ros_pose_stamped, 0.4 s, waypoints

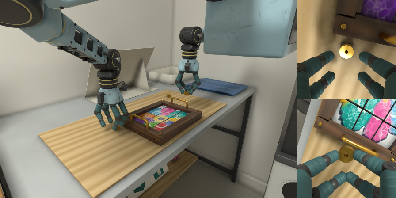R 306 -149 110, 0 0 -100, 89 45 0, 18, tips 19 -17 130, 19 17 130, -19 5 127, -19 -6 126. L 401 179 43, 0 0 -100, -98 -21 0, 37, tips 18 27 131, 19 -26 132, -19 -27 131, -19 26 131. Base. Camera -76 490 332, 65 -68 -34, -72 -69 -1
right_pose: {position: {x: 0.3061, y: -0.1489, z: 0.1098}, orientation: {x: -0.522, y: -0.853, z: -0.001, w: 0.000}}
right_gripper: {position: 0.0179}
right_thumb: {thumb_x: 0.0186, thumb_y: -0.0172, thumb_z: 0.1300}
right_index: {index_x: 0.0186, index_y: 0.0169, index_z: 0.1302}
right_middle: {middle_x: -0.0186, middle_y: 0.0051, middle_z: 0.1265}
right_ring: {ring_x: -0.0186, ring_y: -0.0064, ring_z: 0.1265}
left_pose: {position: {x: 0.4008, y: 0.1794, z: 0.0434}, orientation: {x: 0.777, y: -0.630, z: -0.002, w: 0.000}}
left_gripper: {position: 0.0365}
left_thumb: {thumb_x: 0.0182, thumb_y: 0.0265, thumb_z: 0.1308}
left_index: {index_x: 0.0186, index_y: -0.0262, index_z: 0.1316}
left_middle: {middle_x: -0.0186, middle_y: -0.0265, middle_z: 0.1307}
left_ring: {ring_x: -0.0186, ring_y: 0.0265, ring_z: 0.1306}
base: {forward: 0.0000, left: 0.0000, turn_left: 0.000}

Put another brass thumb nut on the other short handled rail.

right_pose: {position: {x: 0.3060, y: -0.1490, z: 0.1099}, orientation: {x: -0.522, y: -0.853, z: -0.001, w: 0.000}}
right_gripper: {position: 0.0033}
right_thumb: {thumb_x: 0.0185, thumb_y: -0.0046, thumb_z: 0.1256}
right_index: {index_x: 0.0186, index_y: -0.0046, index_z: 0.1204}
right_middle: {middle_x: -0.0186, middle_y: -0.0039, middle_z: 0.1221}
right_ring: {ring_x: -0.0186, ring_y: 0.0029, ring_z: 0.1220}
left_pose: {position: {x: 0.4005, y: 0.1797, z: 0.0249}, orientation: {x: 0.776, y: -0.630, z: -0.001, w: 0.000}}
left_gripper: {position: 0.0186}
left_thumb: {thumb_x: 0.0182, thumb_y: 0.0155, thumb_z: 0.1308}
left_index: {index_x: 0.0186, index_y: -0.0184, index_z: 0.1307}
left_middle: {middle_x: -0.0186, middle_y: -0.0170, middle_z: 0.1307}
left_ring: {ring_x: -0.0186, ring_y: 0.0169, ring_z: 0.1307}
base: {forward: -0.0001, left: -0.0001, turn_left: 0.000}
